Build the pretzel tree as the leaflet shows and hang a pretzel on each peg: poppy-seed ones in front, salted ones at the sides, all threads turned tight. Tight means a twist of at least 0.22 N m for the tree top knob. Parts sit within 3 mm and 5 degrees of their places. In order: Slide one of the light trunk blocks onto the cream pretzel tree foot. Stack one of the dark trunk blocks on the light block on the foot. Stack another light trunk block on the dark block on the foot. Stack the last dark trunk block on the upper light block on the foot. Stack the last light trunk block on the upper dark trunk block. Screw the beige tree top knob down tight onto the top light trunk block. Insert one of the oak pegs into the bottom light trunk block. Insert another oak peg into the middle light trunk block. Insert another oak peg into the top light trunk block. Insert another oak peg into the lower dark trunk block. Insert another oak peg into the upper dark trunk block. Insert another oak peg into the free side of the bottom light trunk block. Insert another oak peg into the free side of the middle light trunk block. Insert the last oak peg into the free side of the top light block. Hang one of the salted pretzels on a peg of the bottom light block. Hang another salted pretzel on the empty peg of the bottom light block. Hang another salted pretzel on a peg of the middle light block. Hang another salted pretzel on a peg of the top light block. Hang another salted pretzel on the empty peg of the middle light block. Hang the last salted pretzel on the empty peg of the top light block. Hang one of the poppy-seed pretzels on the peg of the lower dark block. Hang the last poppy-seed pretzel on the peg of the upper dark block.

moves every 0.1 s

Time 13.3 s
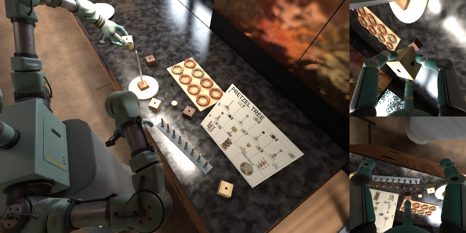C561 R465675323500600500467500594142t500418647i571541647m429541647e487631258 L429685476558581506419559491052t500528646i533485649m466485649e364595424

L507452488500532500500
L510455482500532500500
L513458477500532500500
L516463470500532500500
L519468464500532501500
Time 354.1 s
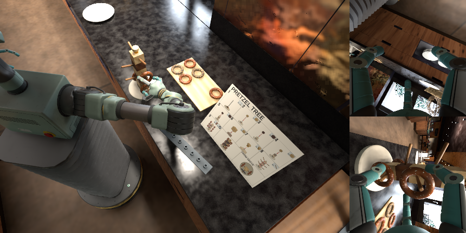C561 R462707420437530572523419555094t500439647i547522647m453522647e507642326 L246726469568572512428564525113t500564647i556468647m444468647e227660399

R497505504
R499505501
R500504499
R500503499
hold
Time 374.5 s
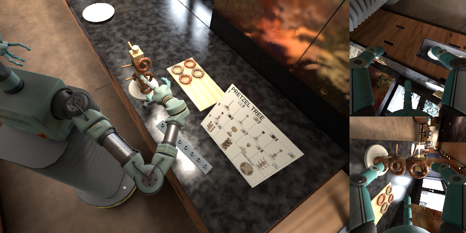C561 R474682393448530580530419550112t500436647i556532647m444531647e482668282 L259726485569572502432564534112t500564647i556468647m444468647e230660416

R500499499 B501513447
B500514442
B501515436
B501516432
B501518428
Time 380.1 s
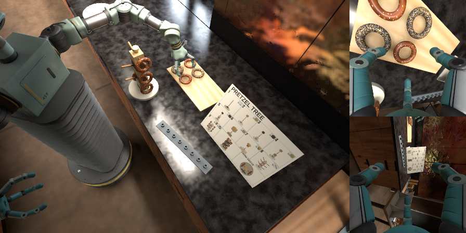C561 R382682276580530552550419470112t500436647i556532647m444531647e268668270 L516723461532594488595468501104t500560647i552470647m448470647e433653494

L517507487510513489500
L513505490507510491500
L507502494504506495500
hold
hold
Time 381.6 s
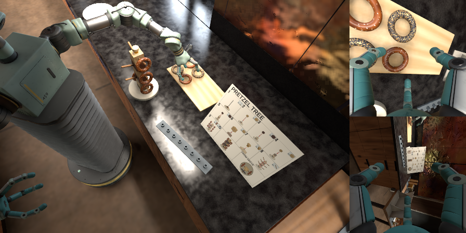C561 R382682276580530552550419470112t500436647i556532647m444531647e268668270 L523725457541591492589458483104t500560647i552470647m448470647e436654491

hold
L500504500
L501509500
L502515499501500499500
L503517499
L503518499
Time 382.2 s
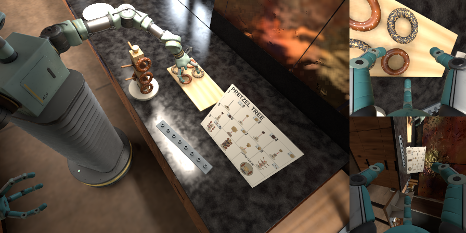C561 R382682276580530552550419470112t500436647i556532647m444531647e268668270 L524730457542591493589458483104t500560647i552470647m448470647e437657489

L503517499
L501515500
L499512500
L499509501
L499506501
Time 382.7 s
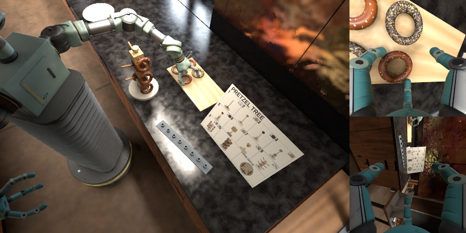C561 R382682276580530552550419470112t500436647i556532647m444531647e268668270 L525737457542591493589458483104t500560647i552470647m448470647e438661487

L499504500
L499501500
hold
hold
Li485508500m515509500
Lm516509500
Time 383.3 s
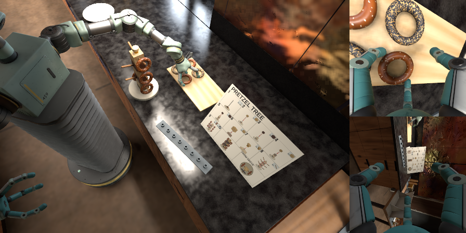C561 R382682276580530552550419470112t500436647i556532647m444531647e268668270 L525738457542591493589458483101t500560647i550472647m450471647e438662487

Li483509499m518510499
Li480508498m521507498
Li480506498m520505498
Li480504499
Li480502499m518503499
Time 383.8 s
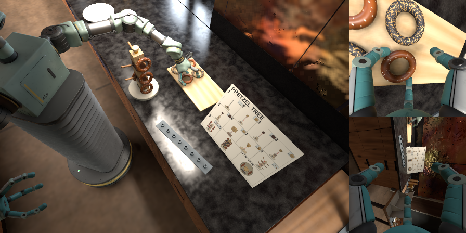C561 R382682276580530552550419470112t500436647i556532647m444531647e268668270 L525739457542591493589458483094t500561647i547478647m453478647e438662487

hold
hold
L499494500
L498488500499499500500
L497482501498498500500
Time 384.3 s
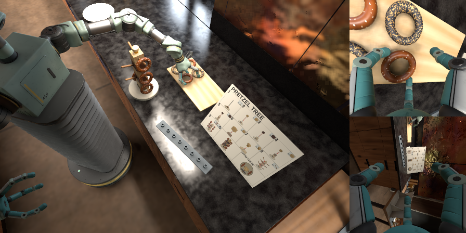C561 R382682276580530552550419470112t500436647i556532647m444531647e268668270 L525736457542590492589457484094t500561647i547477647m453477647e438661487

L494478502497497500500
L489472503494494499500
L483468503491490499500
L477466505486485499500
L471466506483482500500
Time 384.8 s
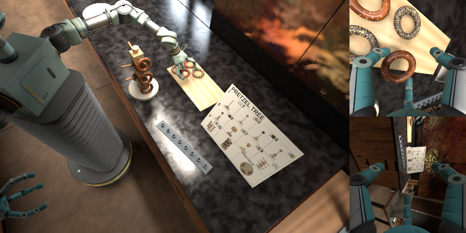C561 R382682276580530552550419470112t500436647i556532647m444531647e268668270 L518723458545588487589455503094t500561647i547477647m453477647e432656496

L466468508479480500500
L462471509477478501500
L459475511475478502500
L457480512475478503500
L456486514475478504500
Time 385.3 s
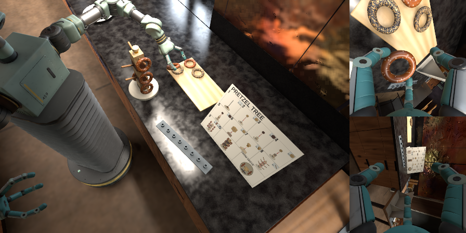C561 R382682276580530552550419470112t500436647i556532647m444531647e269668270 L501712462551581472581466548094t500561647i547477647m453477647e414655514

L454490516474478505500
L453494517474479506500
L452496518473480507500
L452498518473481508500
Re502500499 L452498518473482509500e442503519
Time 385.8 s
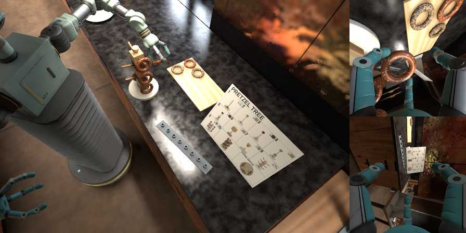C561 R382682276580530552550419470112t500436647i556532647m444531647e269668270 L479710469555572457560501580094t500561647i547477647m453478647e388656527

L452498518473483509500
L452498518473483510500
L452498518473484511500
L452498517473484512500
L453496513472485513500e442513500
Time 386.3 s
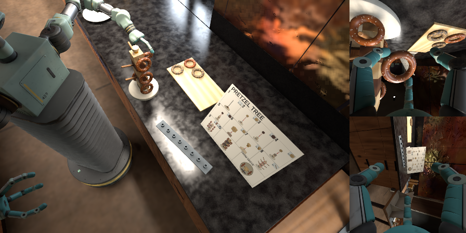C561 R382682276580530552550419470112t500436647i556532647m444531647e269668269 L458709477558560444534545583094t500561647i547477647m453478647e361659531

L454495508472486513500e445518496
L457492500472488514500e451517494
L460491494474489514500e457514492
L466490489476491513500e466510492
L471490486480492512500e470506493
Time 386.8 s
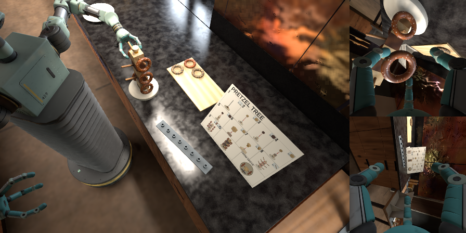C561 R381682276580530552550419470112t500436647i556532647m444531647e269668269 L439705475559546433506580560094t500561647i547477647m453478647e339665529

L479491486484494510500e480502495
L484492488488496507500
L491495493492498504500
hold
L499499499
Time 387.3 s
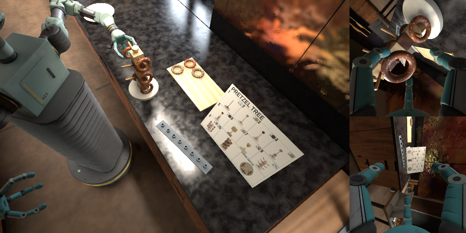C561 R381682276580530552550419470112t500436647i556532647m444531647e269668269 L434703471558541430496588548094t500561647i547477647m453478647e332666527

L500499500500501500500
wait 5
L500499500
hold
hold
L502501497500499500500
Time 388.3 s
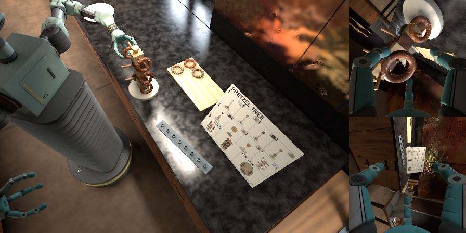C561 R381682276580530552550419470112t500436647i556532647m444531647e269668269 L434703471558541429497588548094t500561647i547477647m453478647e333666527

L504503493499498499500
L506505489499497499500
L507506487498497499500
L508507485498497499500
L509507484
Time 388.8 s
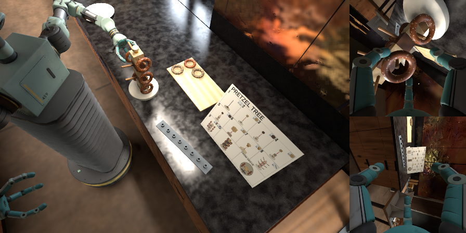C561 R381682276580530552550419470112t500436647i556532647m444531647e269668269 L437705465561538431496589546094t500561647i547477647m453478647e336667528

L509506485
L509506485500499500500
L507506488
L505506491
L503505495
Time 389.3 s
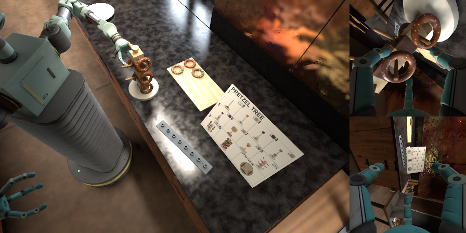C561 R382682276580530552550419470112t500436647i556532647m444531647e269668269 L441709459562538432495589545094t500561647i547477647m453478647e344665530

L501505498
L500504499
L500503500
L500501500
hold
hold
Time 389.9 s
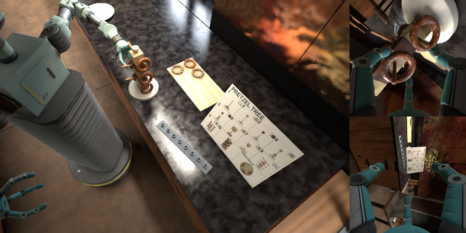C561 R381682276580530552550419470112t500436647i556532647m444531647e269668269 L442710459562538432496589545094t500561647i547477647m453477647e346666530

Li487504499m513504499
Li495501500m505501500
Lt500501500i501500500m499500500
Lt500503500i502499500m498499500
Lt500504500i502498500m498498500
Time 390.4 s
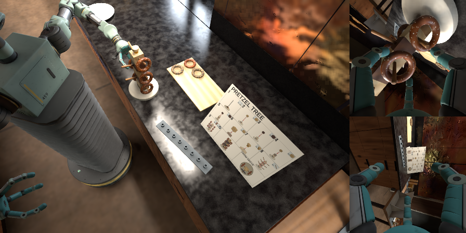C561 R381682276580530552550419470112t500436647i556532647m444531647e269668269 L441711459562538432496589545099t500562647i549476647m450477647e345666530

Lt500505500i503498500m497498500
Li508493500m493493500
Lt500500499i506493500m495493500
hold
Lt500498500i501498499
Li500499499m500499499
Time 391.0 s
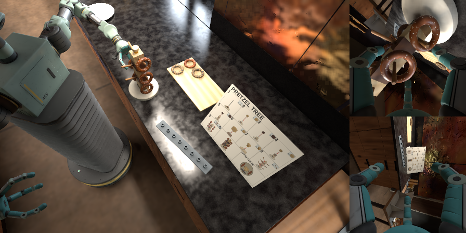C561 R381682276580530552550419470112t500436647i556532647m444531647e269668269 L442711459562538432495589545112t500564647i556469647m445469647e346666530

hold
hold
L496498504m500499500
L493497508
L490495513
L488494516e475510493
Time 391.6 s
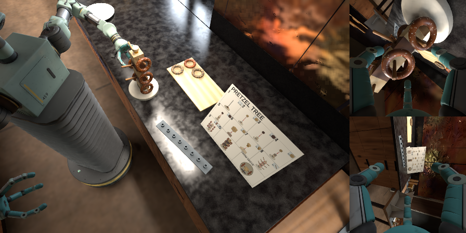C561 R382682276580530552550419470112t500436647i556532647m444531647e269668269 L439710462562538432495589545112t500564647i555468647m445468647e342667529

L487494520501501499500e474510492
L487494523502502499500
L494495524505504498500
L503496524509506497500
L515498523514508495500
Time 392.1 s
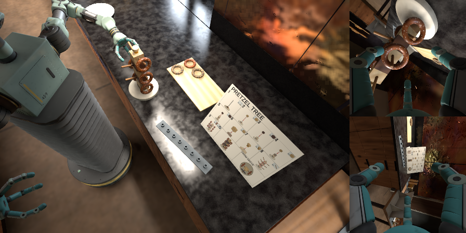C561 R381682276580530552550419470112t500436647i556532647m444531647e269668269 L436708472560542432501585553112t500564647i556468647m445468647e334669527

L525500522518511493500
L536502519522514492500
L543503516525515491500e552486510
L546502513526516491500e556486507
L547502511527516490500e557488503
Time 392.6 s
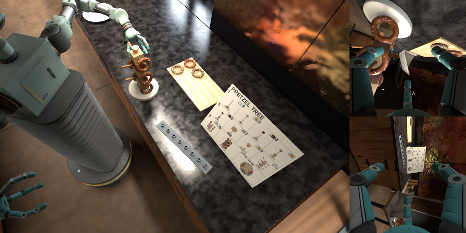C561 R382682276580530552550419470112t500436647i556532647m444531647e269668269 L453710481551559437525559576112t500564647i555468647m445468647e353663531

L548500508527516490500
L549501506527516490500
L548500505527516490500
L548500505527516490500
L548500505527515490500
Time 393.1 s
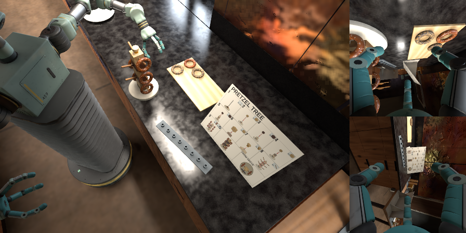C561 R382682276580530552550419470112t500436647i556532647m444531647e269668269 L476711484547575453553518583112t500564647i555468647m445468647e379658530

L548500504527515490500
L548500504527516490500
L547501505527516490500
L547503505527516490500
L546505505527516490500
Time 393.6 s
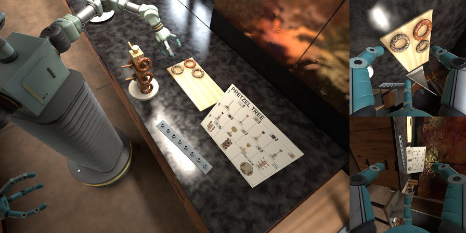C561 R382682276580530552550419470112t500436647i556532647m444531647e269668270 L499712487549583475573476565112t500564647i555468647m445468647e400656522

Re501499499 L545509505527516490500e539496477
L543513506527516490500
L542515507527516490500
L540518507526515490500
L535518506523513491500
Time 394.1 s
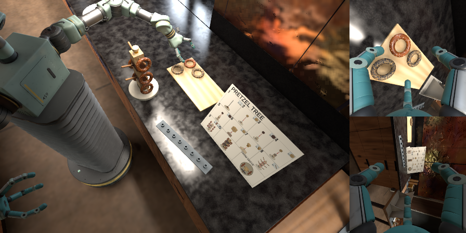C561 R382682276580530552550419470112t500436647i556532647m444531647e269668270 L519719491558582496579445528112t500564647i555468647m445468647e417656511

L530516505520512492500
L523512505515509494500
L517509504512507495500
L509505503507504497500
hold
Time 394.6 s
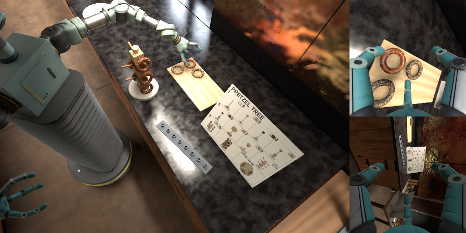C561 R382682276580530552550419470112t500436647i556532647m444531647e268668270 L528725493564577505577436506112t500564647i555468647m445468647e425659504

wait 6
L499498500
L498498500
hold
hold
L499498500
hold
hold
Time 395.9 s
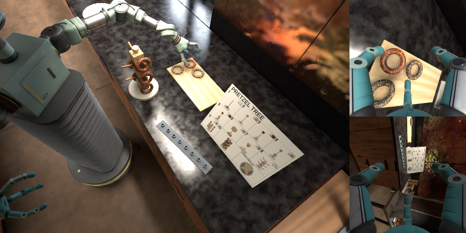C561 R382682276580530552550419470112t500436647i556532647m444531647e268668270 L528724493564577505577436506112t500564647i555468647m445468647e425659504

L501503500t500497500i496502500m504502500
L503508501t500488501i485508501m515509501
L505514501t500496500i495503500m505503500
L506516501t500488499i485509499m515509499
L505517500t500504499i506497499m494497499
